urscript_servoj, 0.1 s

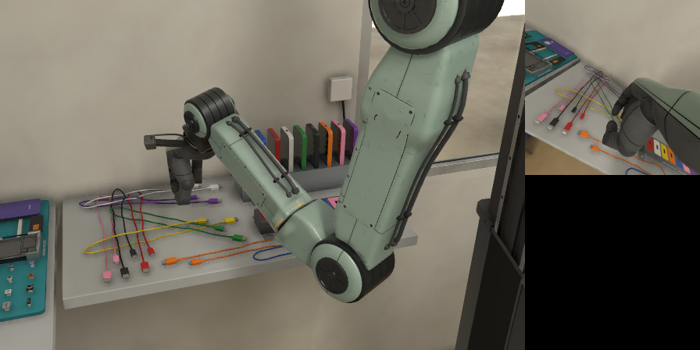R joints 45 6 116 -12 -87 28, 431 -384 1000, 12 3 -99, 26 -96 0, 5, tips 22 38 128, 24 72 130, 8 53 89, -13 48 79. Torso joints 759. Camera 285 672 1612, -2 -88 -47, -100 2 -1
servoj([0.7924, 0.1087, 2.0327, -0.2120, -1.5175, 0.4968])
rq_move(244)
set_thumb([0.022, 0.038, 0.128])
set_index([0.024, 0.072, 0.130])
set_middle([0.008, 0.053, 0.089])
set_ring([-0.013, 0.048, 0.079])
set_torso([0.759])

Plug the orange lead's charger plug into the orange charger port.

servoj([0.7902, 0.1091, 2.0345, -0.2131, -1.5197, 0.4982])
rq_move(242)
set_index([0.024, 0.074, 0.130])
set_middle([0.008, 0.053, 0.090])
set_ring([-0.013, 0.048, 0.080])
set_torso([0.734])
